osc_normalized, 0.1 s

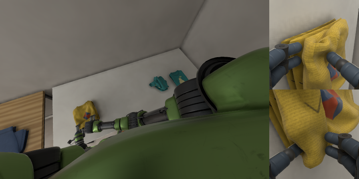R 343 284 72, 70 13 -70, 71 -4 70, 30, tips 0 -23 144, 12 24 146, -12 24 146. L 316 418 73, 78 14 -62, 63 -9 77, 37, tips 0 27 145, 12 -26 146, -12 -27 146. Base. Camera 87 -22 964, 40 -17 -90, -39 -92 0

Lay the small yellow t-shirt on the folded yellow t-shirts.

[0.000, 0.000, 0.000, 0.000, 0.000, 0.000, 0.65, 0.000, 0.000, 0.000, 0.000, 0.000, 0.000, 0.000, 0.000, 0.000, 0.007, -0.007, 0.001, 0.000, 0.000, 0.000, 0.39, 0.000, 0.000, 0.000, 0.000, 0.000, 0.000, 0.000, 0.000, 0.000, 0.000, 0.000, 0.000]
